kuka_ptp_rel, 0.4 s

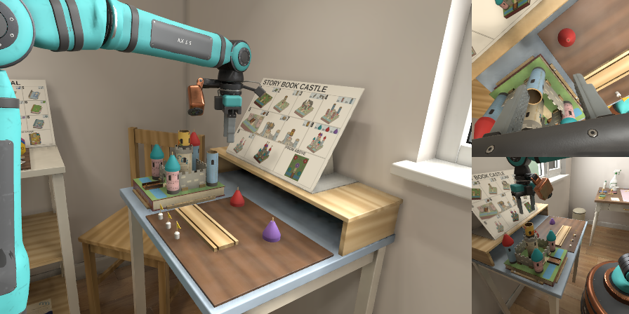R joints -32 1 96 1 83 -142, 579 325 207, 0 2 -100, -12 -99 -2, 58. Camera 334 -547 415, 28 91 -29, 96 -28 4

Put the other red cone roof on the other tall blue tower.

PTP_REL {A1 2.99, A2 0.74, A3 7.26, A4 -0.18, A5 -8.01, A6 -5.46}
